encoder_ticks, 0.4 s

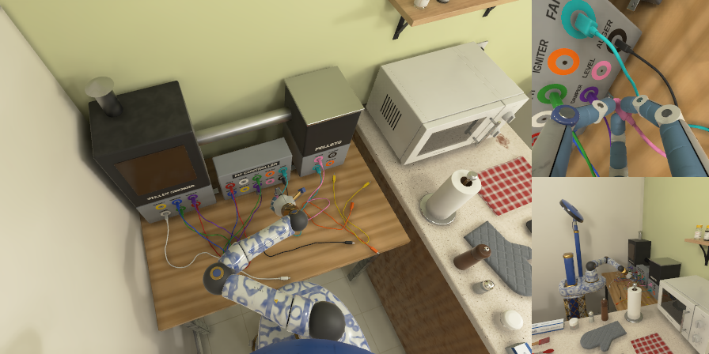R joints -55 92 -82 131 -37 -78 -84, 574 -46 88, 73 1 -69, -69 0 -73, 9, tips 0 -15 147, 12 2 146, -10 3 146. Torso joints 588. Base. Camera 9 180 1335, 47 -15 -87, -32 -95 -1
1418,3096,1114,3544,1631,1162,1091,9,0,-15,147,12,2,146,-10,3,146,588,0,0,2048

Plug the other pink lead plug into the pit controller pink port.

1429,3117,1148,3506,1703,1194,1082,0,0,-15,147,-6,1,138,7,1,137,588,0,0,2048
